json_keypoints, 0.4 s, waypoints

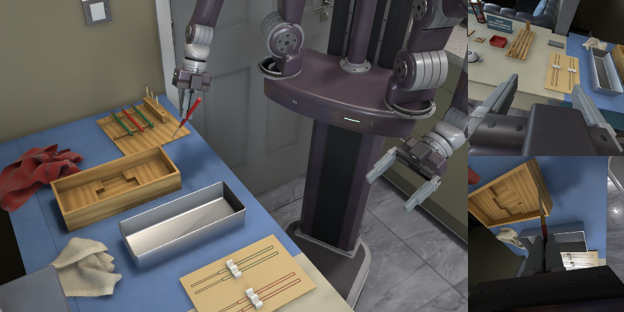R 311 -353 229, 45 4 -89, -70 64 -32, 8. L 382 231 276, 79 -39 -47, -44 -90 2, 94. Base. Camera 1156 295 971, -66 -38 -65, -50 86 0
{"right": {"points": [257.4, -357.2, 336.6, 320.7, -361.5, 233.9, 301.5, -343.8, 225.0]}, "left": {"points": [287.5, 278.2, 332.6, 357.4, 179.7, 277.4, 407.3, 282.2, 275.4]}, "base": [0.0, 0.0, 0.000]}

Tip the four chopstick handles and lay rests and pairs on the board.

{"right": {"points": [315.1, -268.3, 332.5, 372.0, -267.5, 226.3, 353.7, -265.0, 218.5]}, "left": {"points": [287.4, 278.5, 332.4, 357.3, 179.8, 277.4, 407.3, 282.3, 275.3]}}
